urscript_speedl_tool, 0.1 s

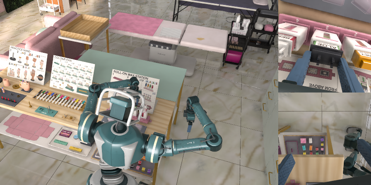R 379 1224 1175, 2 100 0, -9 0 -100, 110. L 4 1317 1484, 0 100 0, -95 0 32, 47. Base. Camera 1466, 2 63 77, 100 -4 0

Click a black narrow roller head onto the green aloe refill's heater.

speedl(in_tool([0.000, 0.000, 0.000, 0.00, 0.00, 0.00]), a=5) # right
rq_move(0) # right
speedl(in_tool([0.000, 0.000, 0.000, 0.00, 0.00, 0.00]), a=5) # left
rq_move(112) # left
set_base([0.000, 0.000, 0.00])
